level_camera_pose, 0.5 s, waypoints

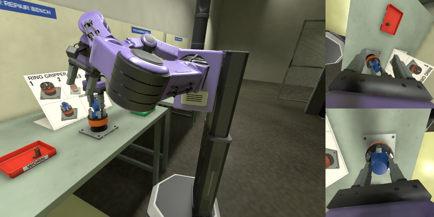R -316 287 706, 0 100 0, 95 0 -30, 47. L -294 149 539, -38 93 2, -89 -37 26, 70. Base. Camera 432, 2 38 93, 100 -6 0
R421572427500600500595500470047 L427537385462593502411463526070 B500500500

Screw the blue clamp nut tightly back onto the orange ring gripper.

R421572427500600500562500578047
